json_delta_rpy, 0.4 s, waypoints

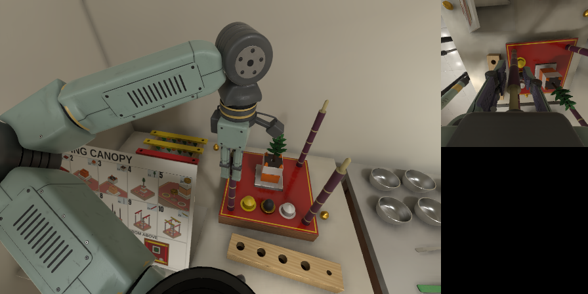R 509 -121 1004, 0 0 -100, 86 -51 0, 33. Base. Head -14 44. Camera 235 -20 1346, 69 -18 -70, -25 -97 0

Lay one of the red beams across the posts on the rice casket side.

{"arm": {"position": {"x": 0.3, "y": 1.5, "z": 5.5}, "grip": 0.30}, "base": {"forward": -0.1, "left": 0.0, "turn_left": 0.0}}
